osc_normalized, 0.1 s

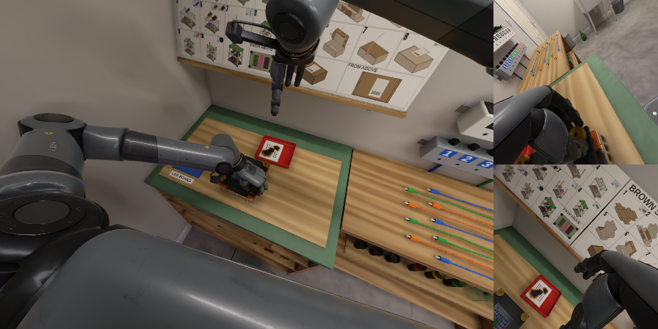R 503 48 454, 0 0 -100, 100 0 0, 96, tips 17 -13 122, 29 106 123, 6 107 125, -18 107 121. L 410 79 103, 0 0 -100, -1 100 0, 18, tips 17 -29 123, 25 -63 124, 6 -64 124, -13 -42 57. Base. Head 16 56. Camera 118 19 713, 54 15 -83, 28 -96 0

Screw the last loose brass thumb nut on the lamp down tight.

[0.000, 0.000, 0.000, 0.000, 0.000, 0.000, -1.00, 0.000, 0.000, 0.000, 0.000, 0.000, 0.000, 0.000, 0.000, 0.000, 0.000, 0.000, 0.000, -0.003, 0.002, 0.001, 0.000, -0.005, -0.289, 0.93, 0.000, 0.000, 0.000, 0.000, 0.000, 0.000, 0.000, 0.000, 0.000, 0.000, 0.000, 0.000, 0.000, 0.000, 0.000, 0.000, 0.000]
